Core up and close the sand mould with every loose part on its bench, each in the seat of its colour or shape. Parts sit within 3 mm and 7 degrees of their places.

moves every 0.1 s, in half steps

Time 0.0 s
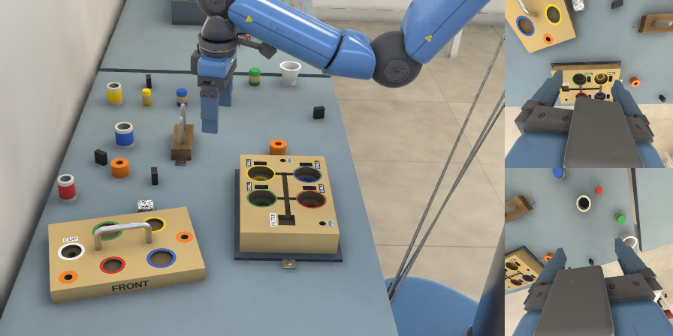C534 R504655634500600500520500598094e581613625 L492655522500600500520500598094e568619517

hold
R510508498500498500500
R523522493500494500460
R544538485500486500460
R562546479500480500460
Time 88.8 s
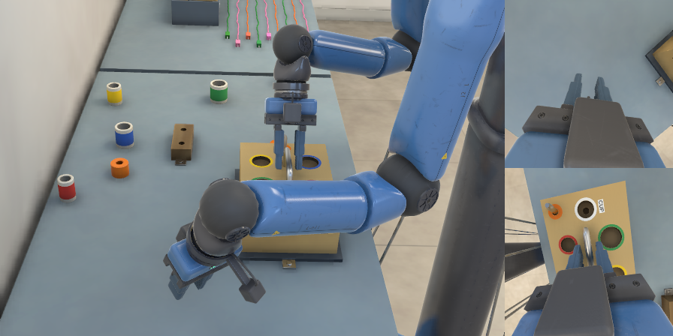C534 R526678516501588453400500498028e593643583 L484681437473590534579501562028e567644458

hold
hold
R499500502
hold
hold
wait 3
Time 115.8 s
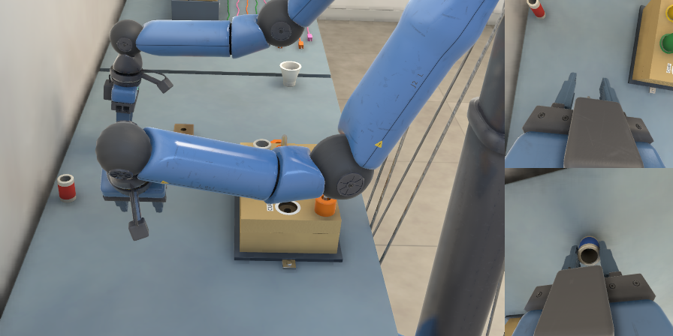C534 R438698578489599499497500600038e524629575 L463672476499582557600500502046e541637458

R568462510499492506500
R587458510500490509500
R598458511500488509500
R601458510499488508500
R599458505499488508500
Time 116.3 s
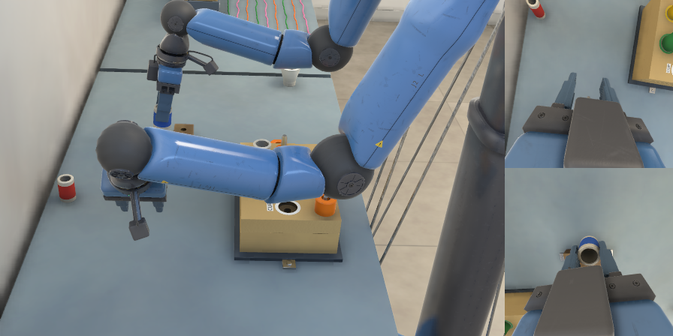C534 R461687581481598498487500599038e551642575 L463671476499582557600500502046e541637458

R596458501499488506500
R594460496498488504500
R593462489498488504500
R590462481498488504500
R588464475499488502500
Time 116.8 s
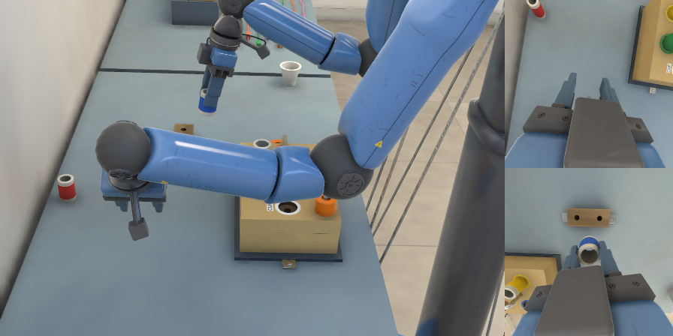C534 R487676579476597494476500597038e576645573 L463671476499582557600500502046e541637458

R584466468500486500500
R581468460501486498500
R578470454499488497500
R576474446500488496500
R573478439502488495500
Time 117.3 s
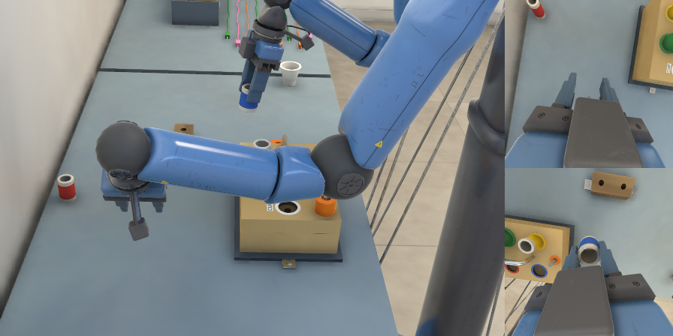C534 R509667567478597492465500594038e594643574 L463671476499582557600500502046e541637458

R570482435502488495500
R568488430501486492500
R565496424502486490500
R564506419502488490500
R563516418502488490500
